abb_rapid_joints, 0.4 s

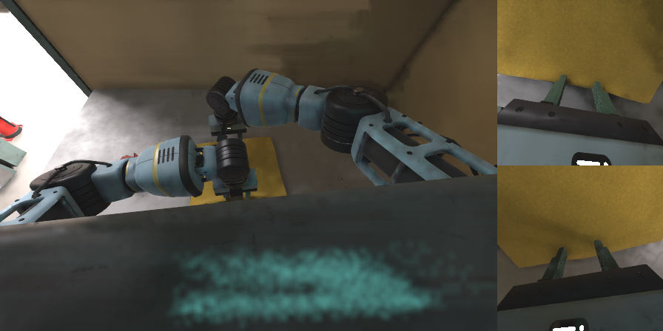R joints 90 -1 -96 54 79 -76 -124, 544 10 830, 1 -1 -100, -2 100 -1, 53. L joints 72 15 -86 106 56 -94 89, 344 4 828, 1 0 -100, 2 -100 0, 50. Torso joints 476. Base. Camera 131 -7 1380, 49 -6 -87, -11 -99 0
T_ROB_R: MoveAbsJ [90.4,-0.6,-96.2,53.9,78.8,-75.9,-124.1], vmax, fine, tool0;
T_ROB_R: g_MoveTo 53.0;
T_ROB_L: MoveAbsJ [72.2,15.3,-85.5,106.0,56.1,-93.9,89.1], vmax, fine, tool0;
T_ROB_L: g_MoveTo 49.7;
Set_torso [476.4];
Set_base [0.0,0.0,0.0];

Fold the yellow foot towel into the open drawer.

T_ROB_R: MoveAbsJ [89.7,-1.0,-96.3,52.8,78.5,-75.3,-124.6], vmax, fine, tool0;
T_ROB_L: MoveAbsJ [71.8,15.3,-85.8,105.5,55.6,-93.3,88.8], vmax, fine, tool0;
T_ROB_L: g_MoveTo 52.7;
Set_base [0.0,0.2,0.0];
